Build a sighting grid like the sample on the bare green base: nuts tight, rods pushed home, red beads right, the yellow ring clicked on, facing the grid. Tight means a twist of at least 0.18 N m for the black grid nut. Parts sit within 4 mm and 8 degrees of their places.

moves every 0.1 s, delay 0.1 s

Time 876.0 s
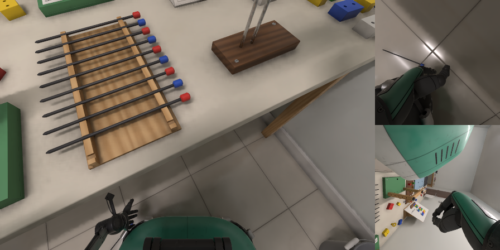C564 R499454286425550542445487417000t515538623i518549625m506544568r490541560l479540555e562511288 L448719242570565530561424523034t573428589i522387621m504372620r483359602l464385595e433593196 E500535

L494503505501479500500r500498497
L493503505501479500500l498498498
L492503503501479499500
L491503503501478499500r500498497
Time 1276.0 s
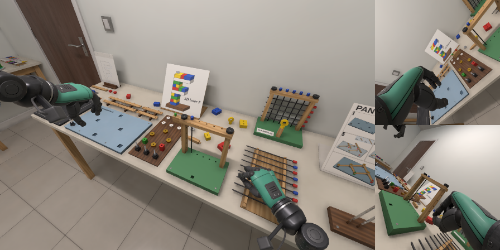C540 R550620327473566570475425561000t514538623i518549625m506544568r490541560l479540555e576600196 L425574350485595527450516415036t519484626i521433626m504433625r491467568l480467562e396581255 E500535

Ri500502500 L449499492491497485500
Ri500502500 L457500493492498488500
Ri500502500 L468500495494498491500
Ri500502500 L482499498497499495500
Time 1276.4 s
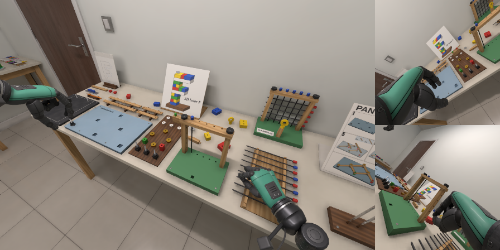C540 R550620327473566570475425561000t514538623i518549625m506544568r490541560l479540555e576600196 L406574346504599515456515412036t519484626i521433626m504433625r491467568l480467562e393579252 E500535

Ri500502500
Ri500502500
Ri500502500
Ri500502500
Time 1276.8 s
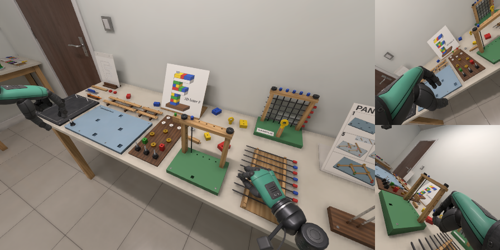C540 R550620327473566570475425561000t514538623i518549625m506544568r490541560l479540555e576600196 L403573346507599514457515411036t519484626i521433626m504433625r491467568l480467562e392578252 E500535

Ri500502500
Ri500502500 B501502497
Ri500502500 B505506486
Ri500502500 B510512471
Ri500502500 B516519455
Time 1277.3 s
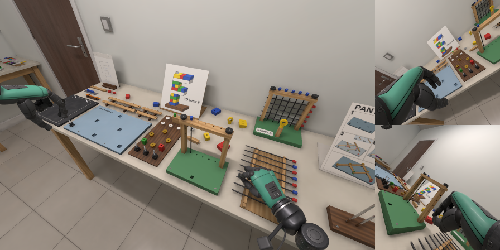C540 R550620327473566570475425561000t514538623i518549625m506544568r490541560l479540555e575600197 L403573346506599514457515411036t519484626i521433626m504433625r491467568l480467562e391578252 E500535

Ri500502500 B521525443
Ri500502500 B525528433
Ri500502500 B527530427
Ri500502500 B528531424
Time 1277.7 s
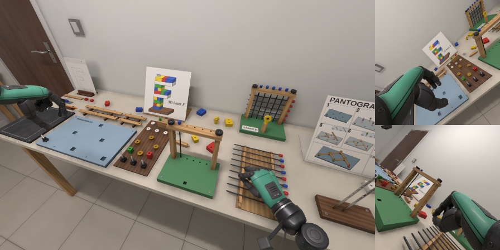C540 R550620327473566570475425561000t514538623i518549625m506544568r490541560l479540555e576600196 L403573346506599514457515411036t519484626i521433626m504433625r491467568l480467562e392578252 E500535

Ri500502500 B528531425
L500500500 B526529430
B522526438
B518521450
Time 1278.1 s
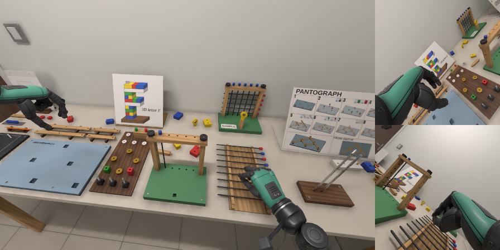C540 R550620327473566570475425561000t514538623i518549625m506544568r490541560l479540555e576600196 L403574346506599514457515411036t519484626i521433626m504433625r491467568l480467562e392578252 E500535

L502498498 B513515463
B508509479
hold
hold
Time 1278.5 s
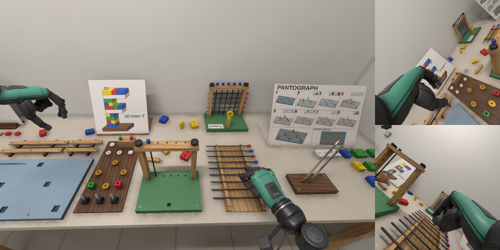C540 R550620327473566570475425561000t514538623i518549625m506544568r490541560l479540555e576599196 L403574346506599513457515411036t519484626i521433626m504433625r491467568l480467562e392578251 E500535

hold
hold
hold
hold
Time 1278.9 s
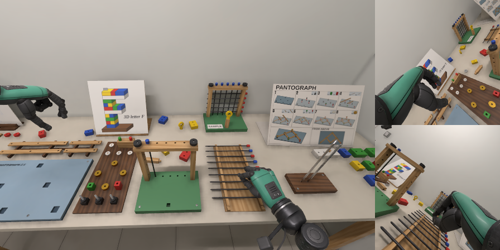C540 R550620327473566570475425561000t514538623i518549625m506544568r490541560l479540555e576600197 L403573346506599514457515411036t519484626i521433626m504433625r491467568l480467562e392578252 E500535

hold
hold
R507501498496501502500i500502500
R514504497491501504500t501499500i500505501m500500501r500500502l500500501
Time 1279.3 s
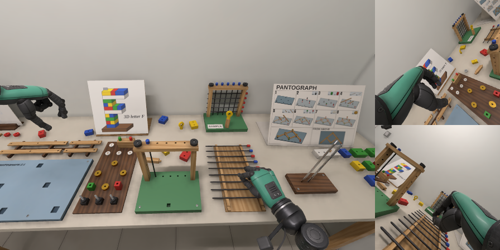C540 R550620327473566570475425561000t514538623i518549625m506544568r490541560l479540555e576600196 L403574346506599514457515411036t519484626i521433626m504433625r491467568l480467562e392578252 E500535

R521506496487501507500t501493501i499513502m500500504l500499502
R525507495485501508500t501488501i498521503m500500506l501498503
R527507495484502508500t500490501i496520502r500500502l501499503
R527507495483502508500t500495500i497514500l500500502
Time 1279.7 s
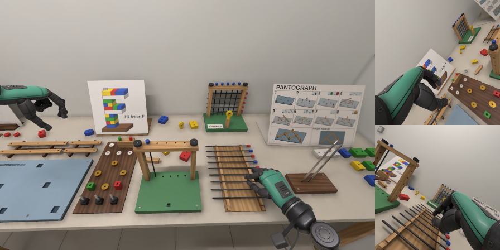C540 R557622325468574559482434573002t515532624i518556627m506543571r490541562l479539557e583597196 L403574346506599514457515411036t519484626i521433626m504433625r491467568l480467562e392578252 E500535

R527508495482503508500i498507499r500500502
R527508495483502508500i500501498r500500502l500500501
R527508495483502508500t500501500i500498498l500500501e512498508
R527509494483502508500r500500502
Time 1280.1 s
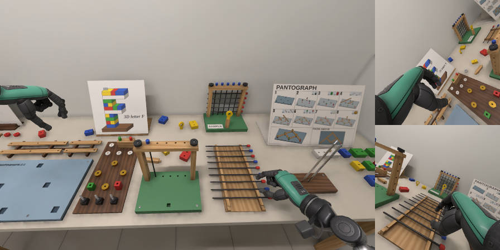C540 R568626322461582542491451587013t515527624i515568627m506544574r490541564l479539559e588596198 L403574346506599514457515411036t519484626i521433626m504433625r491467568l480467562e392578252 E500535

R527511495484502507500
R524515495485502507500
R516519497490501505500t500501500
R508519498495501502500
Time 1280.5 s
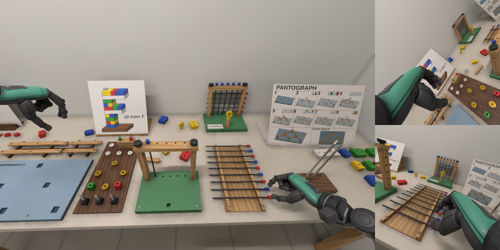C540 R578631319452585524498472596011t515528624i515565626m506544574r490541566l478539559e593595202 L403574346506599514457515411036t519484626i521433626m504433625r491467568l480467562e392578252 E500535

R503514499498500500500
R501508499499500500500
R501504500
hold
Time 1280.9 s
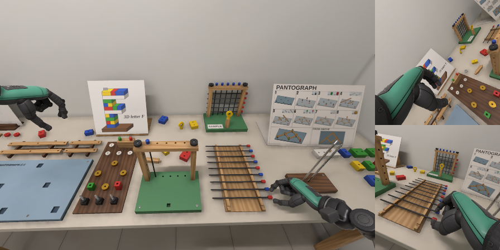C540 R581637319450585520499477597010t515529624i515565626m506544574r490541566l478539559e594595204 L403574346506599514457515411036t519484626i521433626m504433625r491467568l480467562e392578252 E500535

hold
hold
hold
R500503500
R500507501499500500500
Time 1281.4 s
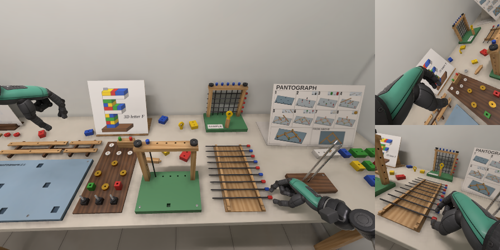C540 R581637319450585520499477597010t515529624i515565626m506544574r490541566l478539559e594595204 L403574346506599514457515411036t519484626i521433626m504433625r491467568l480467562e392578252 E500535

R500509501
R500509502
R500508502
R500507502
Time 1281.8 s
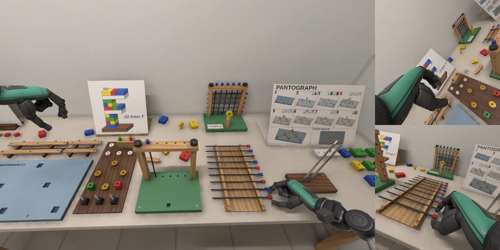C540 R581641319450585519499478597010t515529624i515565626m506544574r490541566l478539559e593596205 L403574346506599514457515411036t519484626i521433626m504433625r491467568l480467562e392578252 E500535

R500506501
hold
R500501500
hold
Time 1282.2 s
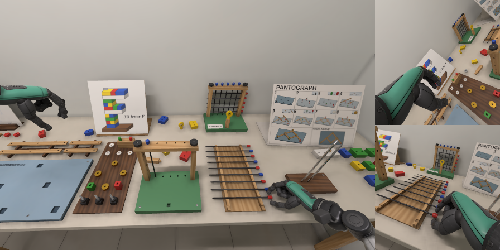C540 R581643320450585519499478597010t515529624i515565626m506544574r490541566l478539559e593597206 L403574346506599514457515411036t519484626i521433626m504433625r491467568l480467562e392578252 E500535

hold
R500500500
hold
hold
Rt500501501
hold
R501500500
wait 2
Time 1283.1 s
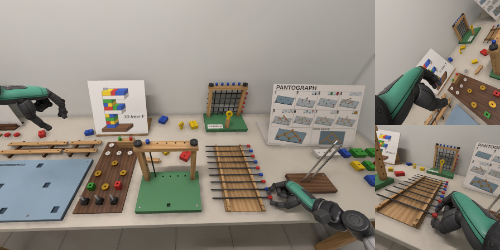C540 R581643320450585519499478597010t515530625i515565626m506544574r490541566l478539559e593597206 L403574346506599514457515411036t519484626i521433626m504433625r491467568l480467562e392578252 E500535

hold
Rt500506499i500496500
hold
Rt500506500i500496500
Rt500504500i500496500
Rt500503500i500495500
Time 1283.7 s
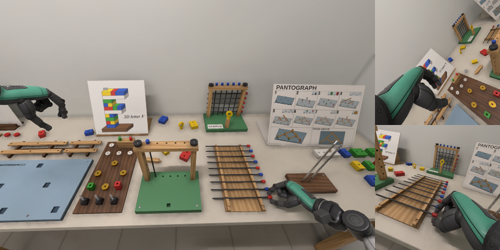C540 R581643320450585519499478597003t515535624i515562626m506544574r490541566l478539559e593597206 L403574346506599514457515411036t519484626i521433626m504433625r491467568l480467562e392578252 E500535

Rt500501499i500498499
Rt501506498i501493498m500500499r500500499l500500499
Rt501512496i502489496m500500497r500500497l501500497
R500498500t501513496i502488496
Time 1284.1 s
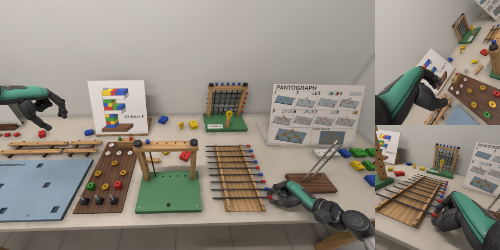C540 R581643320450585519499478597001t515535624i516560626m506544574r490541566l478539559e593597206 L403574346506599514457515411036t519484626i521433626m504433625r491467568l480467562e392578252 E500535

R500495500t501513496i502487496m500500497r499500497l501501497
R500490500m500500497r499500497l501501497
R500486500m500500497
R500485500m500500497r500500497l500500498
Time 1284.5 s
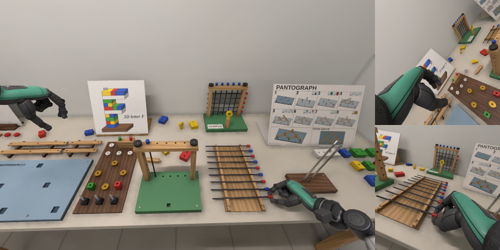C540 R581641320450585519499478597000t515536624i516559626m506544570r490541562l479540556e593596205 L403574346506599514457515411036t519484626i521433626m504433625r491467568l480467562e392578252 E500535

R500487499m500500497r500501497l500500498
R500489499
R500492500m500500497r500501497l500501498
R500495501
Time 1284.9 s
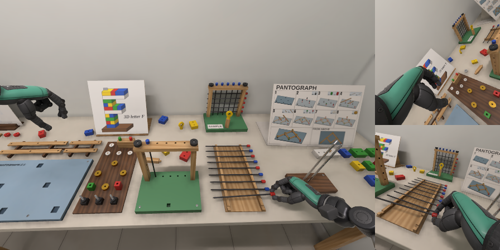C540 R581636320451585519499478597000t515536624i516559626m506544567r490541559l479540553e595595204 L403574346506599514457515411036t519484626i521433626m504433625r491467568l480467562e392578252 E500535

hold
R500498500m500500497r500501499l500501499
hold
hold
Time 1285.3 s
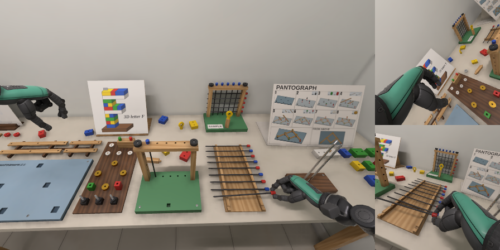C540 R581634320450585519499478597000t515536624i516559626m506544565r490542557l478541551e595595205 L403574346506599514457515411036t519484626i521433626m504433625r491467568l480467562e392578252 E500535

hold
R498490509496501500500 L505510490504500498500
R495481520491501501500 L510520480508501496500
R491480532486501501500 L515530470511501494500
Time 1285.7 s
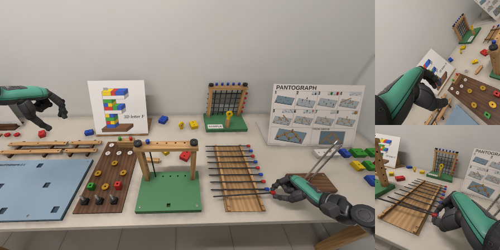C540 R581633321450585518499479598000t515536624i516559626m506544563r490542556l478541551e596595206 L404575345507599516457517411036t519484626i521433626m504433625r491467568l480467562e393580250 E500535

R488488539483501501500 L517534466512501493500
R488504542482502501500 L518538463513501493500
R488517537484502501500 L517539462514501493500
R485517523489501500500 L517539461514500493500
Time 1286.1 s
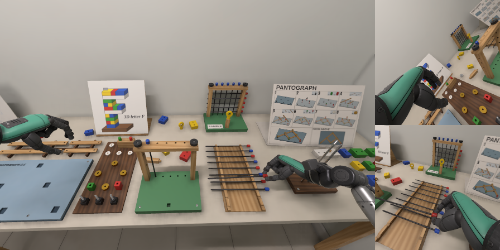C540 R576629335449586499501501600000t515536624i516559626m506544563r490542556l478541551e603594227 L411588332516593532458536417036t519484626i521433626m504433625r491467568l480467562e406596229 E500535

R482509510495501500500 L518539461514500493500
R486504502 L519538461514501493500e551502443
R491502500500500500500 L519538462514501493500e537489442
R496501500 L518538463514501493500e526481446
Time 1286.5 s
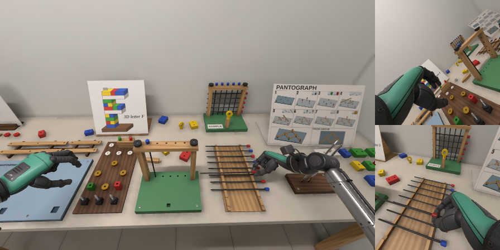C540 R570634341448585491502512599000t515536624i516559626m506544563r490542556l478541551e601595237 L418603317525583551463556426036t519484626i521433626m504433625r491467568l480467562e429603205 E500535

R498500500 L517538465513501493500e523481457
Rt502513496m500501500r500501499 L514532471511501494500e518485471
R500500500 L511524478508501495500e513490483
L506513488505501498500e506495493
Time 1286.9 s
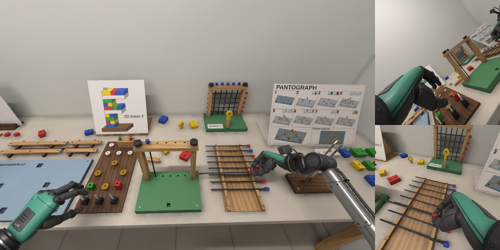C540 R569634341448585491502512599001t515536624i516559626m506545563r490543556l478541551e600596237 L425617303532569564469572438036t519484626i521433626m504433625r491467568l480467562e439596187 E500535

hold
L500500500500501500500
hold
hold
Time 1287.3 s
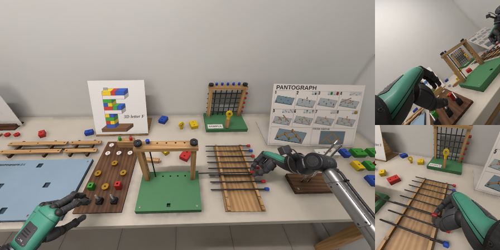C540 R569634341448585491502512599001t515536624i516559626m506545563r490543556l478542551e600596237 L427620300534566567469575442036t519484626i521433626m504433625r491467568l480467562e441594185 E500535

R498499500
R496499500
R495498500
R495498499
